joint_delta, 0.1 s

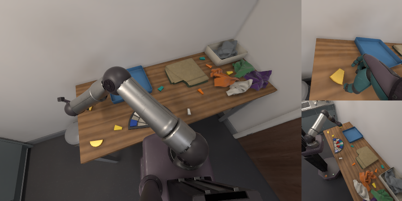R joints -48 69 31 69 95 -61 -39, 429 541 64, 10 24 -96, 92 -38 0, 40, tips 15 8 124, 15 84 125, 6 43 74, -10 40 66, -21 39 59. Torso joints 755. Base. Camera 8 152 803, 49 -4 -87, -7 -100 0

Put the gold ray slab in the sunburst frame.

R482552497425481527471501t500500500i500500500m500500500r500500500l500500500
